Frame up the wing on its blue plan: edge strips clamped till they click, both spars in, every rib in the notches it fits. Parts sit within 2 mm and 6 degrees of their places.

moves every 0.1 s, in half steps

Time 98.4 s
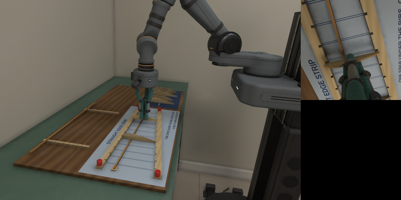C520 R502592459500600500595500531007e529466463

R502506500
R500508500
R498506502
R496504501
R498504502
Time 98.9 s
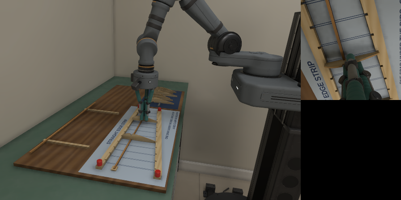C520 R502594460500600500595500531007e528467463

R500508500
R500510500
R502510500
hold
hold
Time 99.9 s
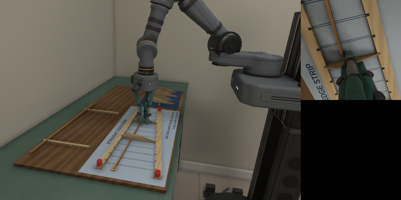C520 R502596460500600500595500531019e526468463

R500482500
R502466502
R506454520
R512450543
R518468573
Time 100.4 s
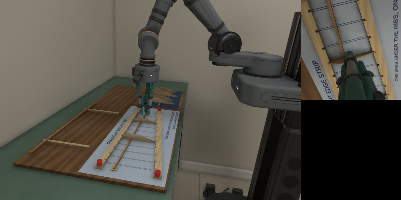C520 R503587464499600500595500531018e533462467

R523490597
R525500609
R526500612
R527500610
R527502608
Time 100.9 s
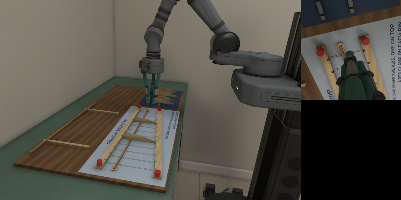C520 R510585492500600500595500532019e539460487

R527502610
R525500607
R524500603
R522502590
R514512560
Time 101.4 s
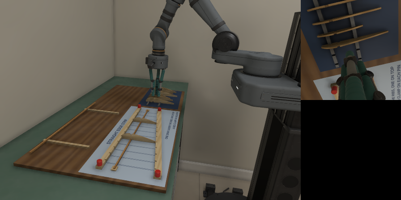C520 R517586520500600499595500531019e545461507

R508520530
R500516510
hold
hold
hold
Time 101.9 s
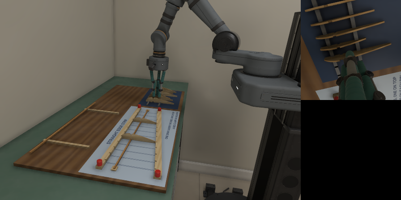C520 R518589524500600500595500531018e544463510

R507512497
R513526497
R511534498
R504532499
R502520500
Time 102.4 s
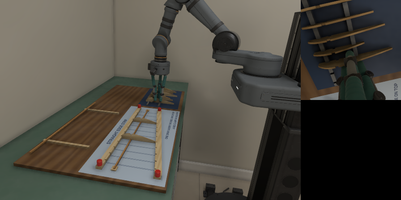C520 R520595523500600500595500531019e541467512

R500506500
hold
R500500500500500500488
hold
hold
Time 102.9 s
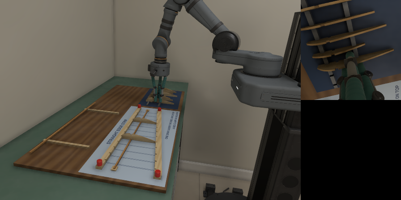C520 R520596523500600500595500531012e540467512

hold
hold
hold
R500498500
R500488498
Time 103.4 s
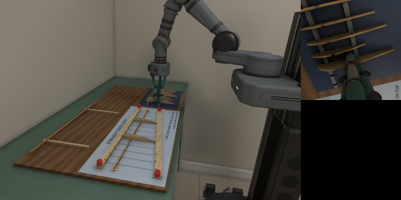C520 R520595523500600500595500531008e540467512

R501474496
R497456483
R493446466
R485460434e515472448
R480484406
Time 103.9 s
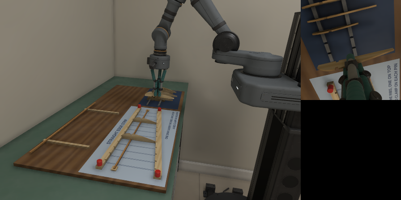C520 R518585513500600500595500531008e545460504

R479498396
R477500393
R475500391
R479500392
R479500392
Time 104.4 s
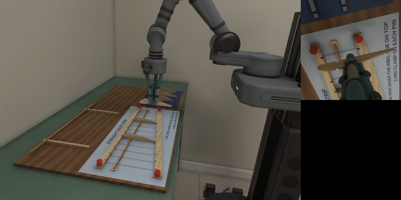C520 R511585484500600501595500531008e540459483

R477500391
R477500393
R477500393
R477500391
R479500392
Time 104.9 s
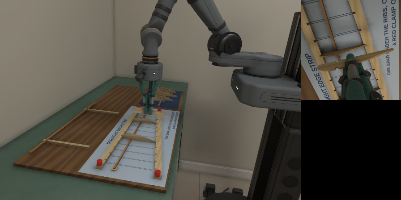C520 R505585454500600501595500531008e535460462

R477500391
R477500395
R479500394
R479500394
R479500394
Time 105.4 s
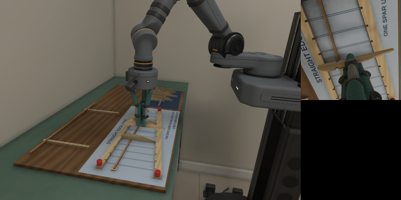C520 R499585425500600501595499531008e533465442

R477500391
R477500393
R477502395
R480512406
R483526423
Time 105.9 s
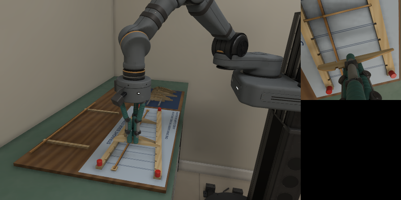C520 R493587398501600501595499531008e531473423

R489534453
R494532480
R496518497
hold
hold
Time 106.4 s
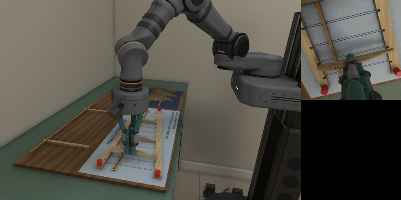C520 R492592394500600500595500531008e529480418

hold
hold
R498502502
R495506503
R496508501
R498508502
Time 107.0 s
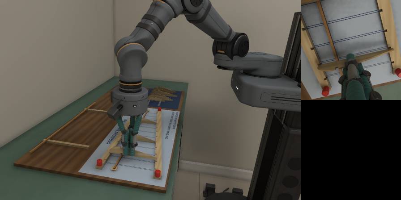C520 R491593394500600500595500531008e528480418

R498506502
R496506501
R498506502
R500508500
R500508498
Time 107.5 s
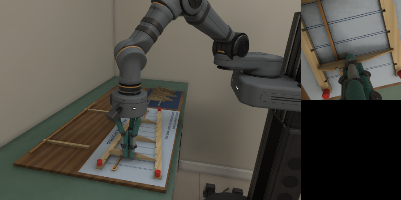C520 R491595394500600500595500531008e527481418

R502508498
R502506500
hold
hold
hold
R500502500500500500511
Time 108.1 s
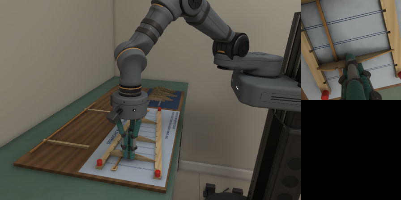C520 R491596394500600500595500531008e527482418

hold
hold
hold
R500496500
R500476500
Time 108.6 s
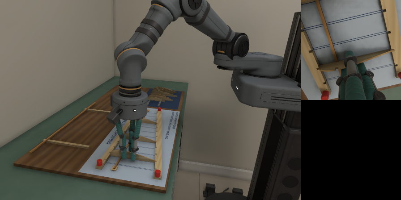C520 R491596394500600500595500531019e527482418

R501458504
R504450521
R510458543
R514474572
R519492598
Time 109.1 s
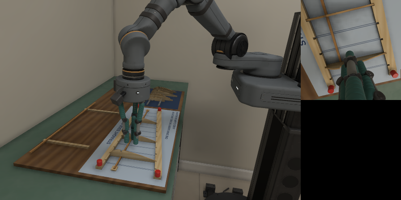C520 R493586403499600500595501531019e531472426

R523500609
R522500611
R523500609
R523500609
R522500611
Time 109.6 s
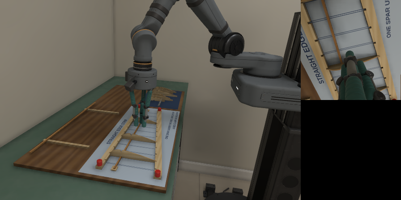C520 R499586433499600500595501531019e532464445

R520500610
R522500611
R522500611
R521500608
R522502611
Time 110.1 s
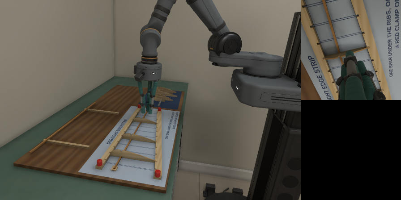C520 R505585462500600500595501532019e535460466

R523500609
R522500611
R523500609
R521500608
R521500608
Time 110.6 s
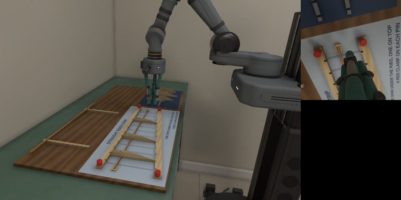C520 R511586492500600499595500532019e539459487

R522500611
R523500609
R523500609
R520500602
R516502591
